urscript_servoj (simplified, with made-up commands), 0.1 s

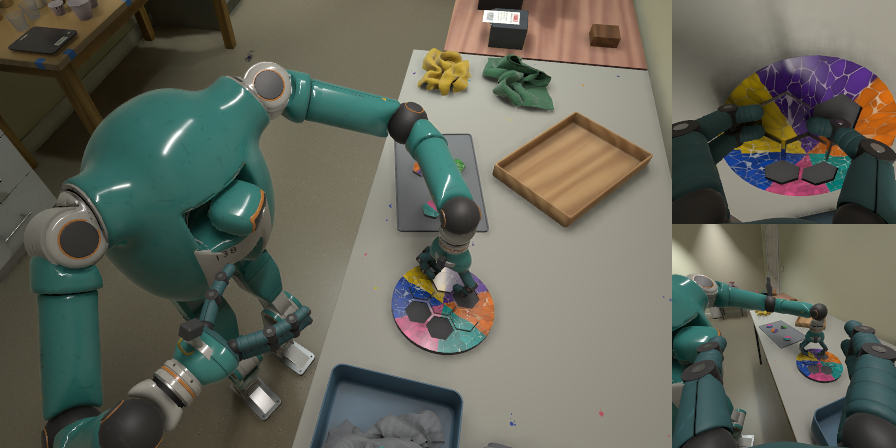R joints 39 43 8 115 124 -75 51, 377 -124 343, -5 100 -7, 100 5 4, 126, tips 0 -75 146, 12 74 147, -12 74 147. L joints 62 51 -47 89 -109 95 38, 507 244 18, 0 0 -100, 100 -10 0, 42, tips 0 31 131, 12 -28 131, -12 -27 131. Torso joints 476. Base. Camera 705 -303 937, -43 45 -78, 78 62 -6
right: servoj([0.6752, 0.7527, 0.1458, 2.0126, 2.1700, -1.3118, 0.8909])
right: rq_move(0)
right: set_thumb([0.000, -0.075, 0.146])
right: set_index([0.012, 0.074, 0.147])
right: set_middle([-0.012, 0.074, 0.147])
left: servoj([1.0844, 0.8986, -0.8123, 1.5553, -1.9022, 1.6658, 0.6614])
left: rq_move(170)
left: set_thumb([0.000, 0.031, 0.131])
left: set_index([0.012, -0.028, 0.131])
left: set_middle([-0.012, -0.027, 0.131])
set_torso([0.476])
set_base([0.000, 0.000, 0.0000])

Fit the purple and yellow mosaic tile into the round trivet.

left: servoj([1.0865, 0.9008, -0.8110, 1.5591, -1.9003, 1.6686, 0.6638])
left: rq_move(162)
left: set_thumb([0.000, 0.034, 0.134])
left: set_index([0.012, -0.030, 0.131])
left: set_middle([-0.012, -0.030, 0.131])
